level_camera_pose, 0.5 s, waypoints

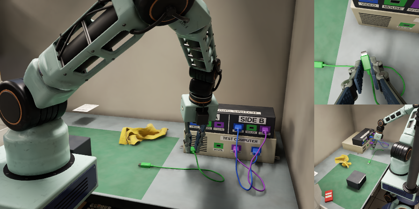R 110 381 863, -5 94 34, 99 0 13, 17. Base. Camera 1282, 0 27 96, 100 1 0
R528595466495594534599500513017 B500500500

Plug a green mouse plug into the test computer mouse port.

R546598473510594533596500471000 B500499500
